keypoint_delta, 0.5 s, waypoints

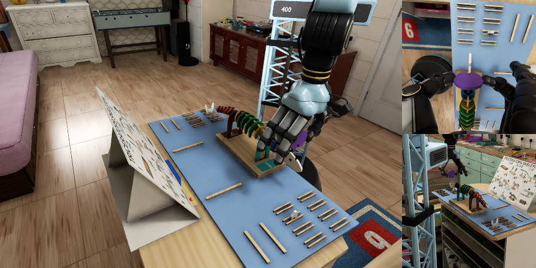R 261 386 537, 0 100 -1, -88 -1 -48, 53, tips 0 -40 165, 30 95 176, 0 36 164, -30 100 175. Base. Camera 1348, 0 56 83, 100 1 0

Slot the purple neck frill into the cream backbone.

R476506535488499495514500509t500506499i500500500m500492497r500500500
